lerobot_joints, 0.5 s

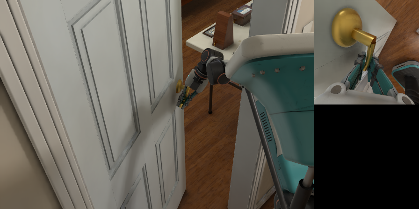R joints 31 56 130 32 89 29, 742 -267 911, 27 44 -85, -81 -38 -46, 13. Torso joints 138. Camera -86 576 1996, 56 -47 -68, -69 -72 -7
{"j1.pos": 31.0, "j2.pos": 56.2, "j3.pos": 130.0, "j4.pos": 31.7, "j5.pos": 89.4, "j6.pos": 29.5, "grip.pos": 11, "t1.pos": 138.2}

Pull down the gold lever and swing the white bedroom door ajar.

{"j1.pos": 27.2, "j2.pos": 66.1, "j3.pos": 118.2, "j4.pos": 34.0, "j5.pos": 94.1, "j6.pos": 28.3, "grip.pos": 0, "t1.pos": 138.3}
